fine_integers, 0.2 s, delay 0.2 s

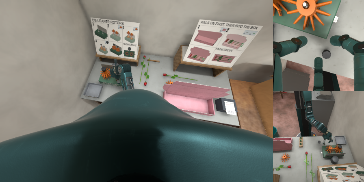R 490 141 181, 18 6 -98, -39 -91 -13, 50, tips 0 -33 152, 29 17 153, -29 17 152. Base. Camera 87 -1 863, 38 -1 -93, -2 -100 0
49031,14128,18067,-29657,6254,-2550,4976,0,-3298,15247,2903,1676,15271,-2861,1652,15222,0,0,0

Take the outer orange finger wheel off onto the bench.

55803,17092,20284,-28865,6369,-3882,4972,0,-3298,15245,2869,1698,15268,-2896,1741,15214,-1,0,-2
